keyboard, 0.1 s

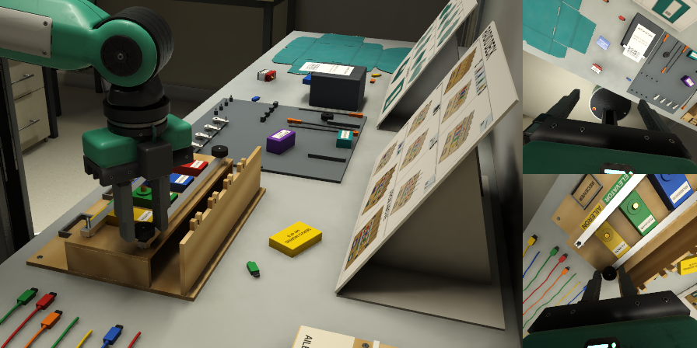R -125 352 594, 0 100 -1, 78 0 63, 33. L 35 112 1409, 0 100 0, 0 0 -100, 110. Base. Camera 431, 1 43 90, 100 -3 0

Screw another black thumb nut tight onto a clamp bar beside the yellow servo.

R> q1 x13
